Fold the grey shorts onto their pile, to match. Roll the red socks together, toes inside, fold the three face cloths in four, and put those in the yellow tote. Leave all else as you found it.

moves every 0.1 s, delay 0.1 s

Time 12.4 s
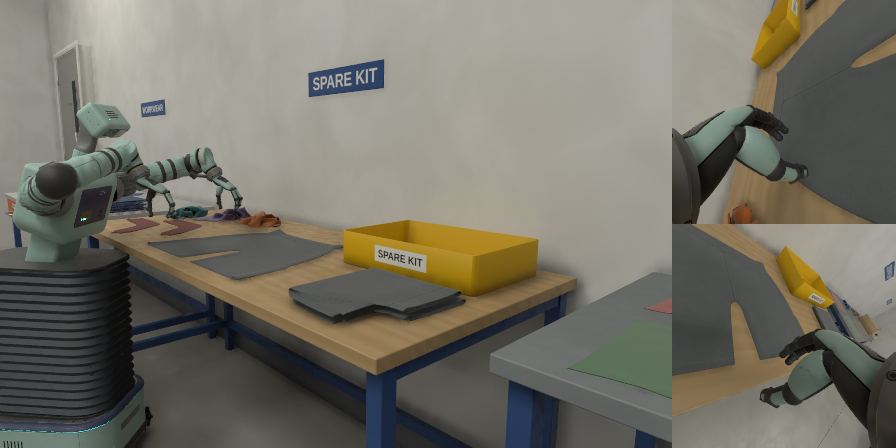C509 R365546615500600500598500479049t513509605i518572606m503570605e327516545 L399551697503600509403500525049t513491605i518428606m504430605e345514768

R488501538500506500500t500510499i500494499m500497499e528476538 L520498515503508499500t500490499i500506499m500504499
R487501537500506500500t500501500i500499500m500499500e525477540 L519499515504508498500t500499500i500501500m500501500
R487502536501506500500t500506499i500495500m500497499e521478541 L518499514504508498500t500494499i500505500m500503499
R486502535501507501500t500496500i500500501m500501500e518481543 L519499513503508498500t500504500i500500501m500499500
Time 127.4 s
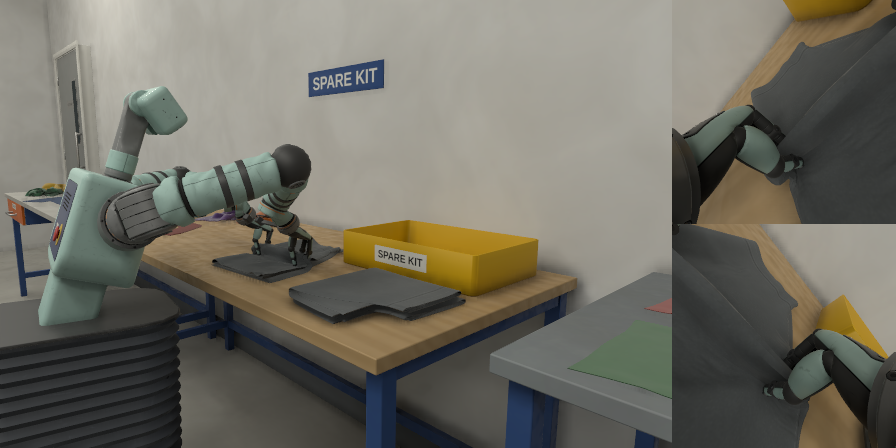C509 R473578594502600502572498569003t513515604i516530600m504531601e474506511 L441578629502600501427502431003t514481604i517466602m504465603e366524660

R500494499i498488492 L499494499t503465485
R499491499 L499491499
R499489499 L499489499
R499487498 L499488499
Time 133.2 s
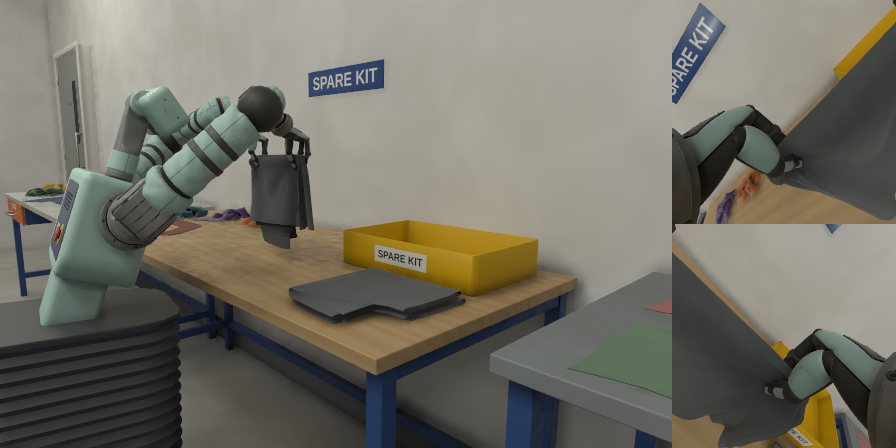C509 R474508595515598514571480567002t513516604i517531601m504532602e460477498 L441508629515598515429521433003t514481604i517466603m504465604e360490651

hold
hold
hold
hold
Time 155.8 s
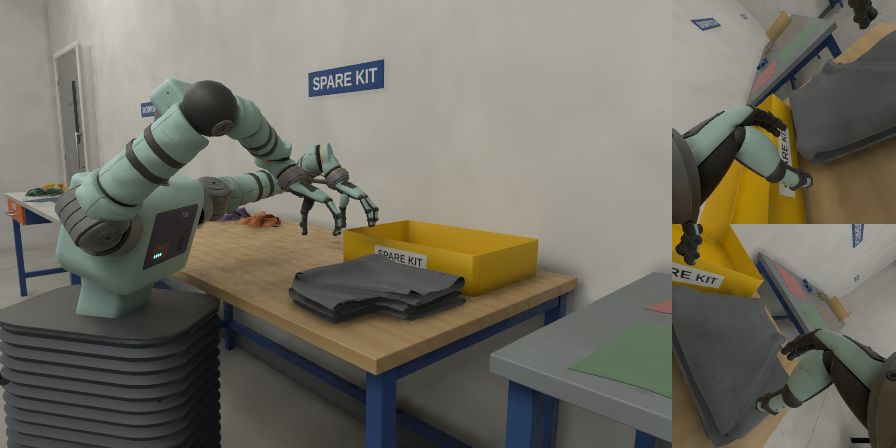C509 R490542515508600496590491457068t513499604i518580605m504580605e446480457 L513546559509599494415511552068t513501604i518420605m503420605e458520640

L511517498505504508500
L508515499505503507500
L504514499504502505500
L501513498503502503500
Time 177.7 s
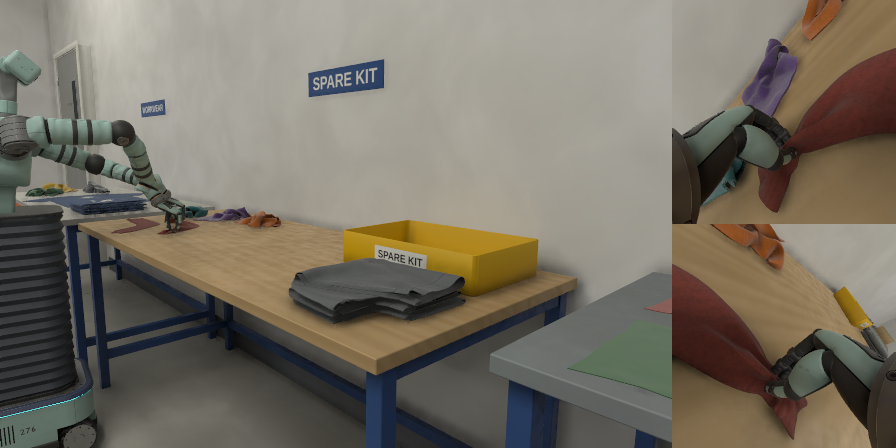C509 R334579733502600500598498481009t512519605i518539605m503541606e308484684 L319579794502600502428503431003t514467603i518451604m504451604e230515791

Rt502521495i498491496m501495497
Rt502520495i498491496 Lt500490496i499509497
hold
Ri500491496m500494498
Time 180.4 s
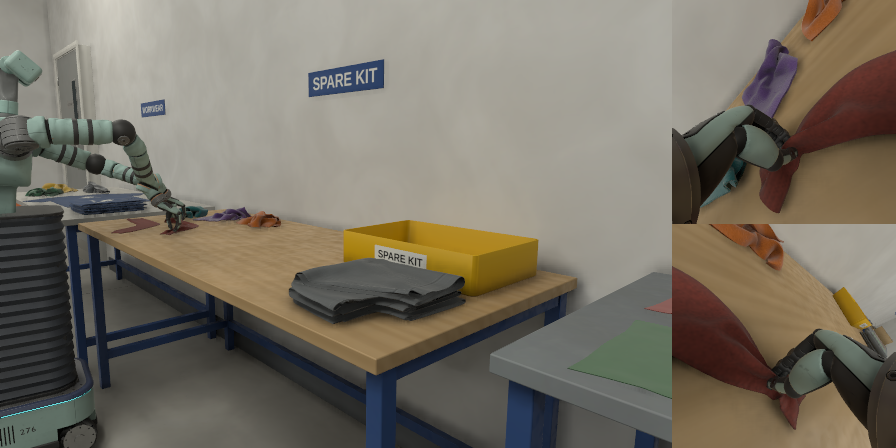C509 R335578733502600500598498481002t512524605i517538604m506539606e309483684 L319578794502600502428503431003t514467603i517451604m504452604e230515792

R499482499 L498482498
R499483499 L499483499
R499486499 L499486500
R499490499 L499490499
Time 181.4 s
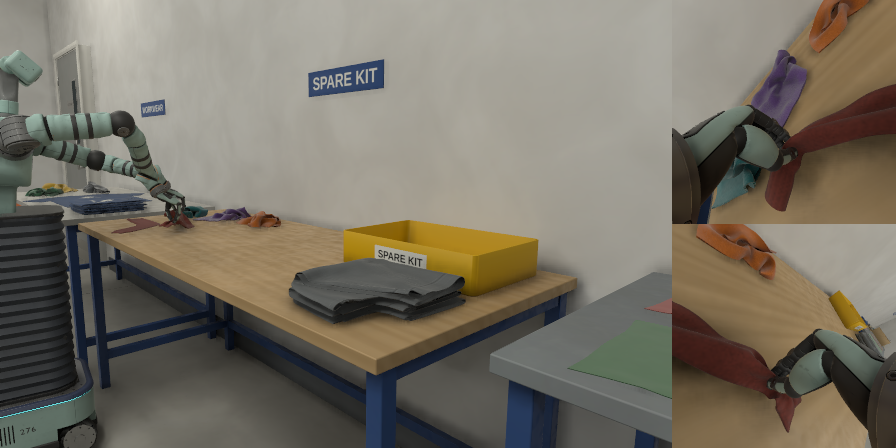C509 R335569733503600500598497481002t512524605i517538604m506539606e309476682 L319569794502600502428503431003t514467603i517451604m504452604e229511795

hold
hold
L499498500
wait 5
R499488499 L498489499
R498477499 L497478499
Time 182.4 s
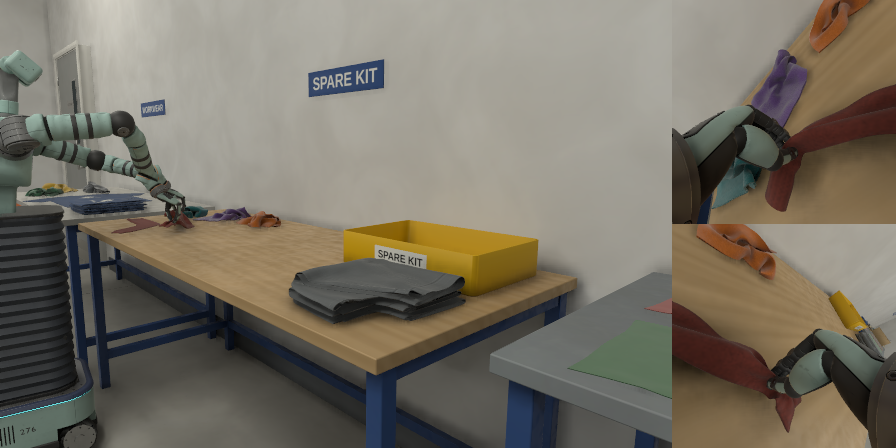C509 R335569733502600500598498481002t512524605i517538604m506539606e309476682 L319569794502600502428503431003t514467603i517451604m504452604e229511795

R496468500 L496468500
R494464500 L494464500e498481509
R491470500 L492469501500501500500
R489479501499501500500 L490479502
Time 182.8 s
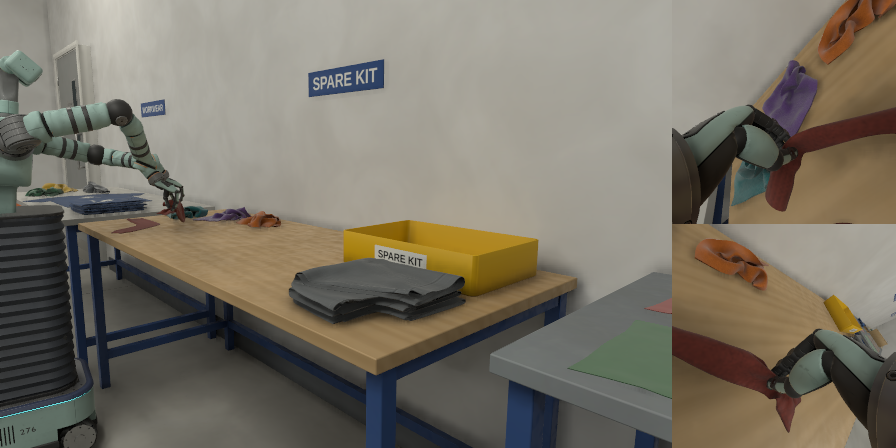C509 R333556733503600500598497481002t512524605i517538604m506539606e308466680 L317556794503600502428503431003t514467603i517451604m504452604e228505798

R486486503499502500500 L487486504500501501500
R481490505 L483490506500502501500
R476492508500502500500 L478492508
R471493510500502500500 L474493510500502500500
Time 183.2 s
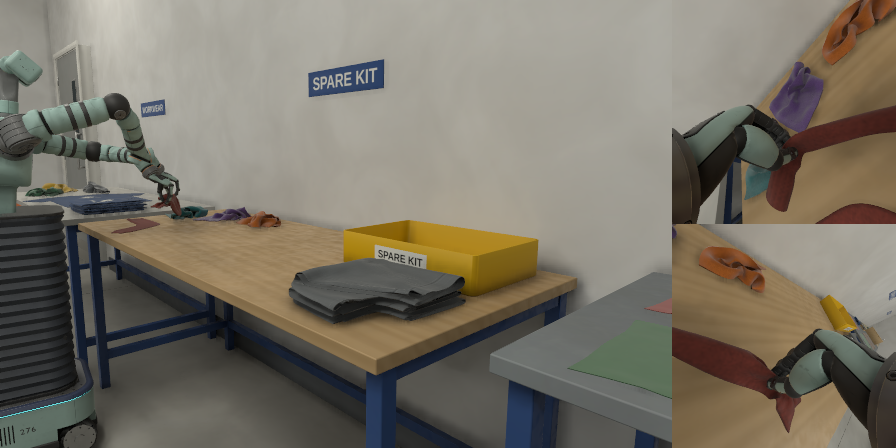C509 R326550735503600499598497479002t512524605i517538604m506539606e306461681 L311551797502600502426503433003t514467603i517451604m504452604e223501804

R465494512500502501500e490501516 L469494513
R461494514500502501500e488502519 L466495515499502500500
R458496516500502500500 L463496517
R457497516 L461497517500501501500
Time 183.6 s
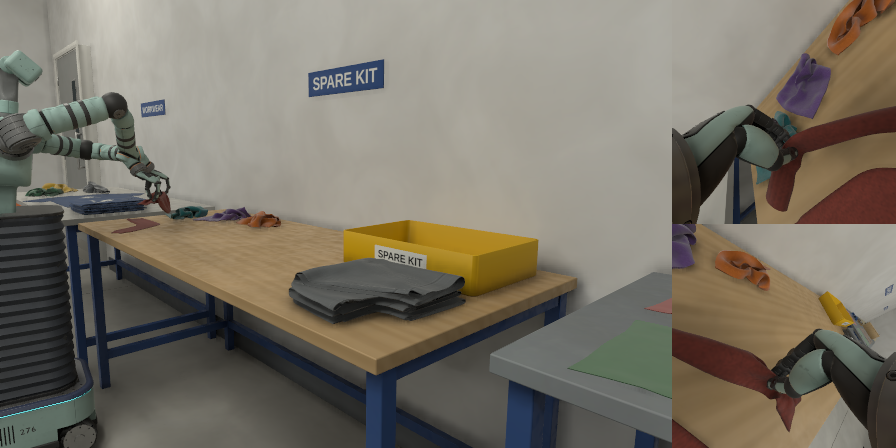C509 R311548741502600499597497476002t512524605i517538604m506539606e301460688 L298548803503600502424503435003t514467603i517451604m504452604e210500811

R462498514500501500500 L466498514500502501500
R472498510 L475498510
R486499504500501501500 L487498505t500489496
R496499499 L496499500
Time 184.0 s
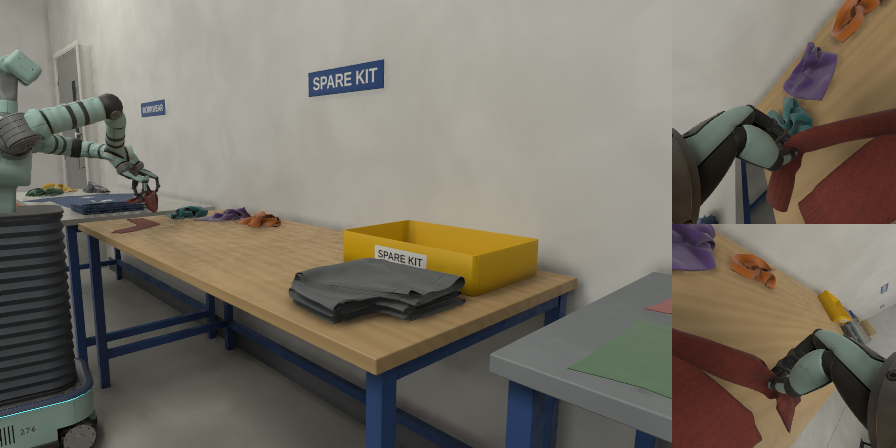C509 R296548747503600499597497475002t512524605i517538604m506539606e293460697 L284548809503600502423503436003t514467603i517451604m504452604e195497817

R500499498
hold
hold
hold
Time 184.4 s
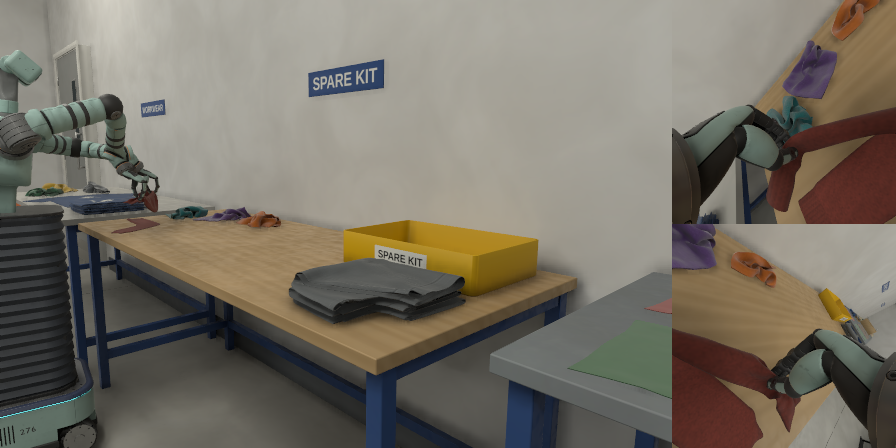C509 R296548747502600499597498474002t512524605i517538604m506539606e293460697 L284548809502600502423503436003t514467603i517451604m504452604e194497817

L499498499
hold
hold
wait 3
R499505499 L499505499
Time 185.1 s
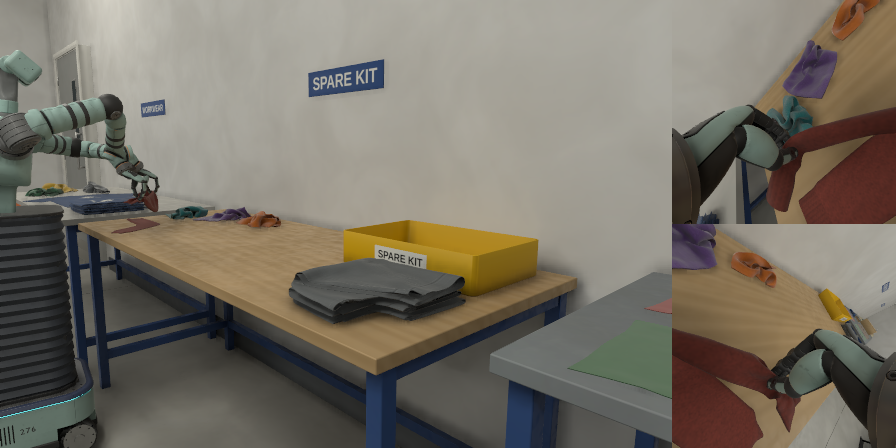C509 R296548747502600499597498474002t512524605i517538604m506539606e293460697 L284548809502600502423503436003t514467603i517451604m504452604e194497817

R499513499 L499512499
R498520499 L499519499
R497524498 L498524499
R495524498 L497524498
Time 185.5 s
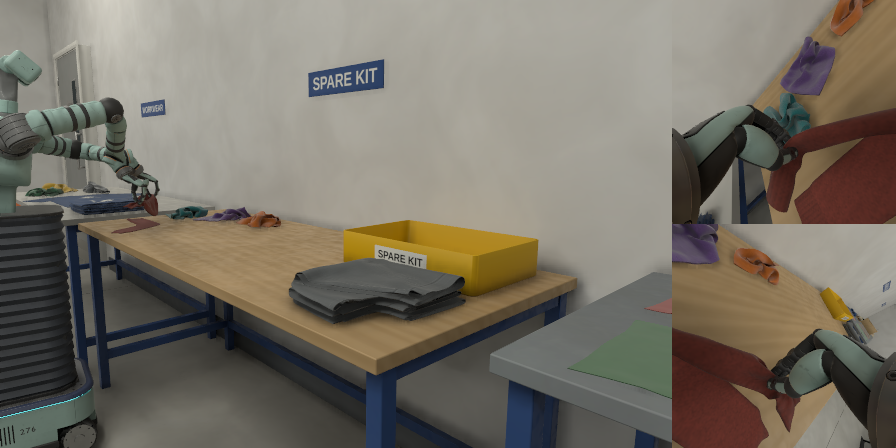C509 R295554747502600499597498474002t512524605i517538604m506539606e293464699 L284554809502600501423502436003t514467603i517451604m504452604e194500817

R494522498 L495522497
R493520498 L493520497e499510498
R492518497 L492518497e498507499
R491516497 L491516497
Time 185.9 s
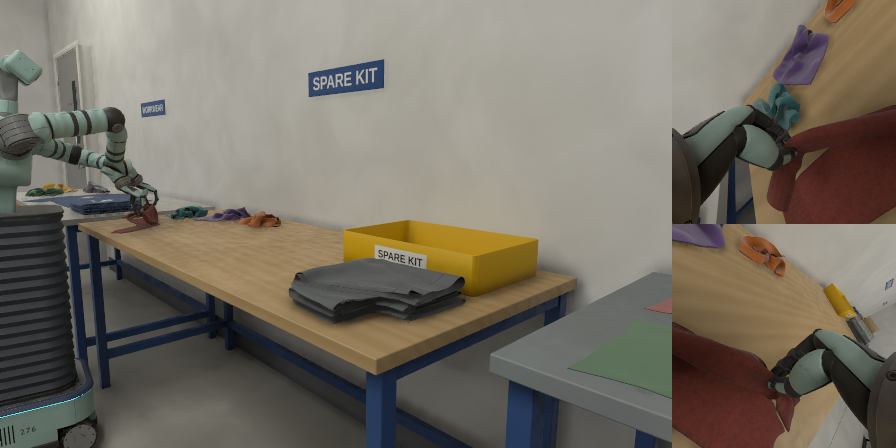C509 R293564747502600499597498474002t512524605i517538604m506539606e292472702 L282564809502600502423502436003t514467603i517451604m504452604e193505816

R490515497 L490515497
R489513496 L489512497
R489511496 L488511497
R488509496 L488509496
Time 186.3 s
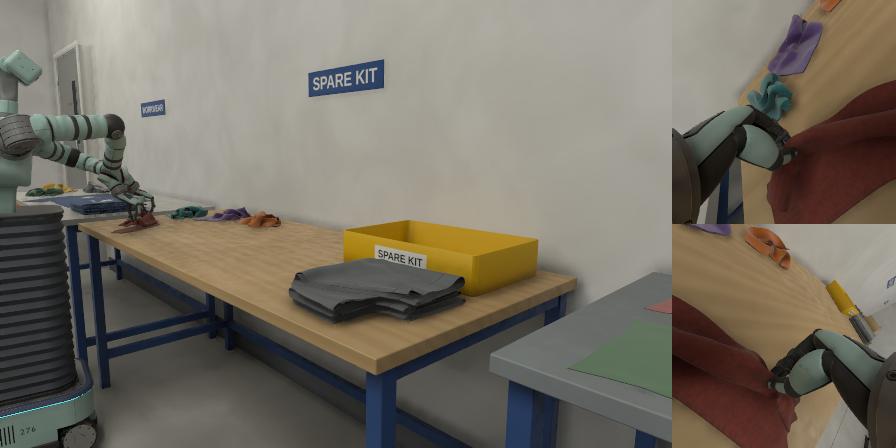C509 R289572746502600499597498474002t512524605i517538604m506539606e290478705 L278572808502600502423503436003t514467603i517451604m504452604e190508816

R487508496 L487508496
R488507496 L488507497
R490506497 L490506497
R493504498 L493504497
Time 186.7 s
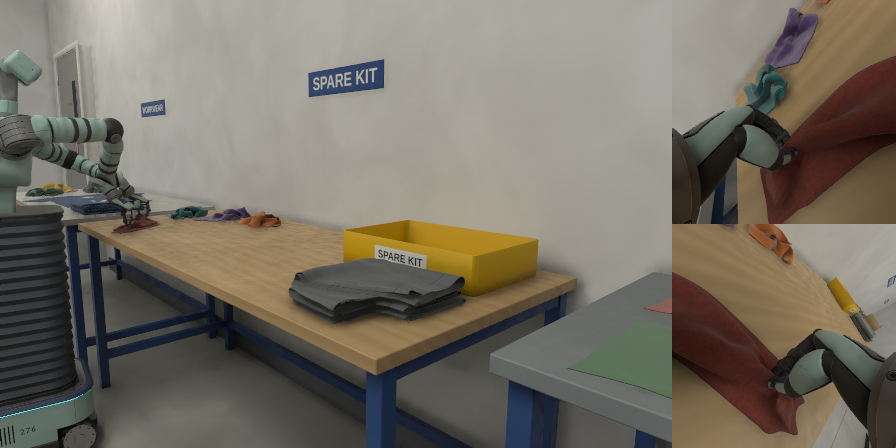C509 R284576745502600499597498474002t512524605i517538604m506539606e288481707 L273576807502600502423503436003t514467603i517451604m504452604e186510816

R496502498 L496502498
hold
hold
R500499499
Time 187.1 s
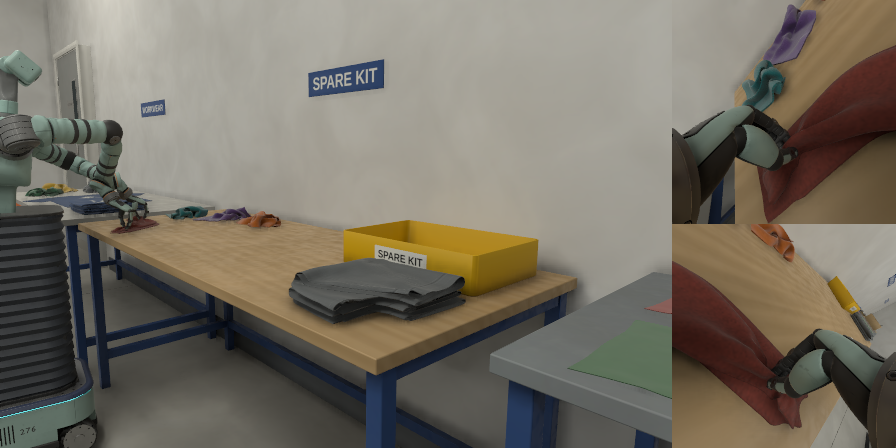C509 R282578744502600499597498474002t512524605i517538604m506539606e287483707 L271578806502600502423503436003t514467603i517451604m504452604e185511816

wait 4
L500498498
hold
hold
hold
Rt502516495i500493497m498496497 Lt500492497i500506498m500501499
Rt501502499i502510502m498510500 L500499499t499506501i501494501m500490501
R500499499t500486500i501526503m498525501 Lt499522502i501480501m500482501
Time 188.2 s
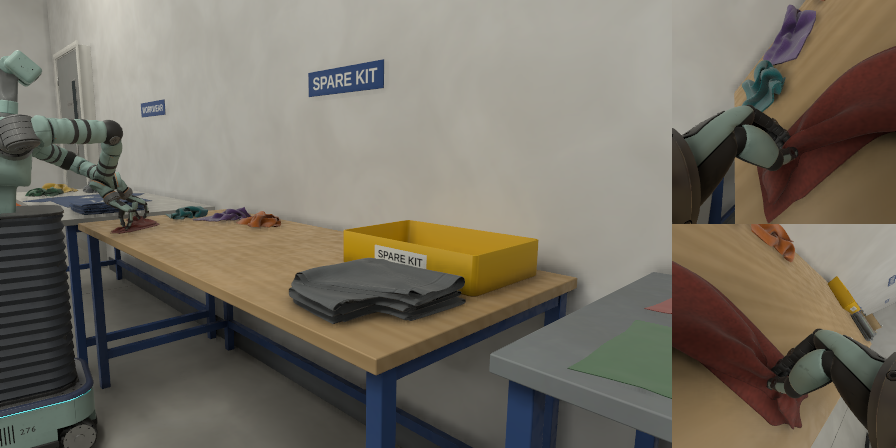C509 R282578745502600499597498474002t512524605i518538604m504540606e287483707 L271578806502600502423503436003t514467603i517451605m504451604e185511816

Rt500480500i500534501m500533500 Lt499528501i501476500m500479501
Rt500480500i499528499m500525499 Lt499524500i500481500m500482500
Rt500489499m500514498 Lt499512500
Rm500505499
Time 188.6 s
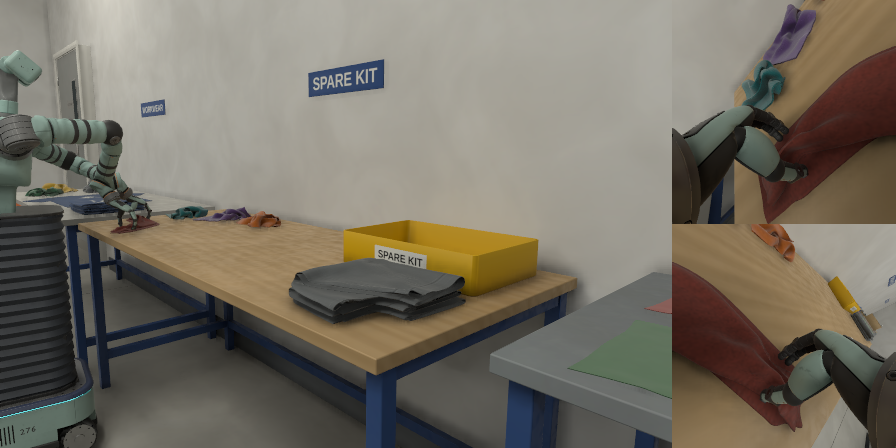C509 R282578745502600499597498474047t512509605i518568606m503569606e287483707 L271578806502600502423503436049t513491605i518429605m504431605e185511815

Rt500499500 Lt500501500
hold
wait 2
R500500498 L499499499
hold
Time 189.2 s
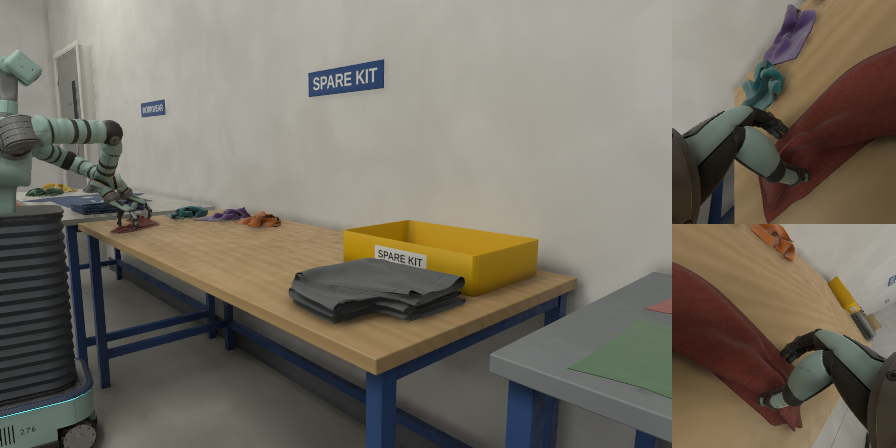C509 R282578745502600499597498474057t512505605i518574606m503574605e287483707 L271578806502600502423503436057t513495604i518426605m504426605e185511815

R500500499 L500499499
L500499498
L500499498
R500499498
L499499499
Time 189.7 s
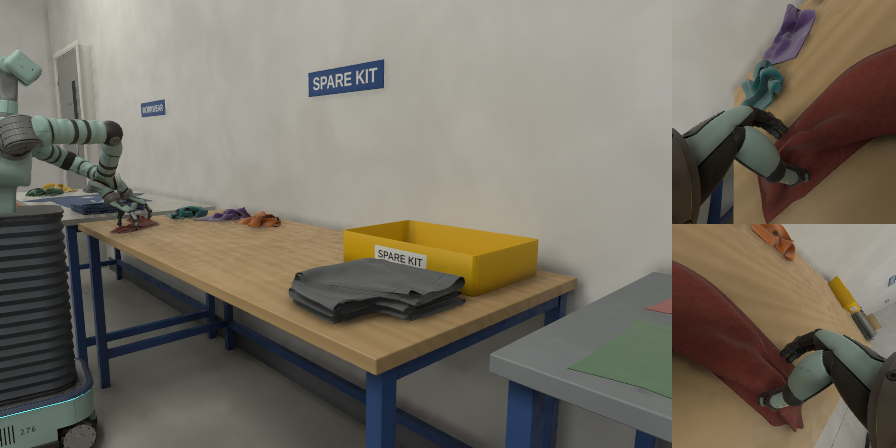C509 R282579744502600499597498474057t512505605i518574606m503574605e287483707 L271578806502600502423503436057t513495604i518426605m504426605e185511815

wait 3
R501499499
hold
hold
R500498498
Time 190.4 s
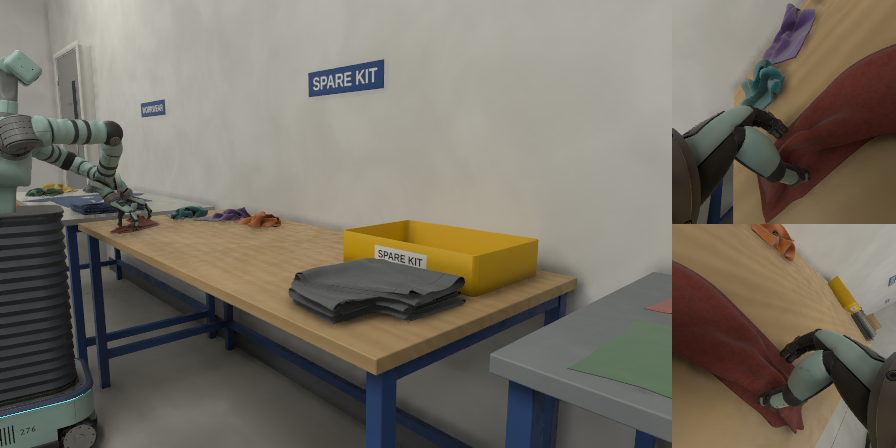C509 R282579744502600499597498474057t512504605i518574606m503574605e287483707 L271579806502600502423503436057t513495604i518426605m504426605e185511815

L500498499
R500498499
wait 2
R500494499 L500494498
R500489498 L500489498
R499484498e503490497 L500483499
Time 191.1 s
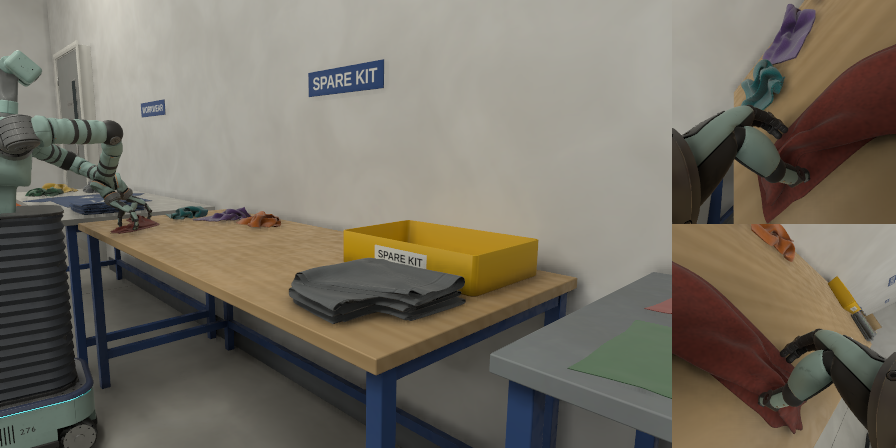C509 R282578744502600499597498474057t512504605i518574606m503574605e287482707 L271578806502600501423503436057t513495604i518426605m504426605e185511815

R500479499500498500500e504487496 L499478499500501500500
R501476497500494500500 L498474497500504501500
R503475495500490500500 L496472495500507501500
R506474492500489501500 L494471491500508501500
